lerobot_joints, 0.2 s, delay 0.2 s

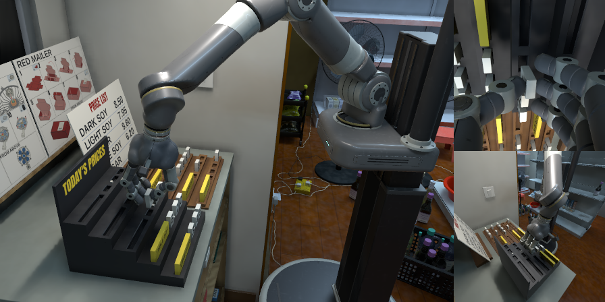R joints -25 44 10 80 -42 64 36, 659 295 1008, 18 -15 -97, 97 -11 20, 9, tips 0 -17 175, 30 14 178, 0 16 178, -30 14 178. Torso joints 822. Base. Camera 478 1088 1541, -1 -89 -46, -100 -1 4
{"j1.pos": -24.8, "j2.pos": 43.8, "j3.pos": 10.1, "j4.pos": 80.3, "j5.pos": -41.6, "j6.pos": 63.9, "j7.pos": 35.9, "grip.pos": 6, "thumb_x.pos": 0.0, "thumb_y.pos": -16.5, "thumb_z.pos": 175.5, "index_x.pos": 30.3, "index_y.pos": 14.3, "index_z.pos": 177.8, "middle_x.pos": 0.0, "middle_y.pos": 16.0, "middle_z.pos": 178.4, "ring_x.pos": -30.3, "ring_y.pos": 14.0, "ring_z.pos": 177.8, "t1.pos": 822.1, "forward.pos": 0.0, "left.pos": 0.0, "turn_left.pos": 0.0}

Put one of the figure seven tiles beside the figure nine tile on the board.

{"j1.pos": -25.2, "j2.pos": 44.9, "j3.pos": 9.9, "j4.pos": 80.4, "j5.pos": -41.4, "j6.pos": 62.0, "j7.pos": 37.2, "grip.pos": 0, "thumb_x.pos": 0.0, "thumb_y.pos": -14.2, "thumb_z.pos": 174.8, "index_x.pos": 30.3, "index_y.pos": 14.4, "index_z.pos": 177.8, "middle_x.pos": 0.0, "middle_y.pos": 12.9, "middle_z.pos": 177.5, "ring_x.pos": -30.3, "ring_y.pos": 14.5, "ring_z.pos": 177.9, "t1.pos": 822.1, "forward.pos": -0.2, "left.pos": 0.0, "turn_left.pos": 0.0}
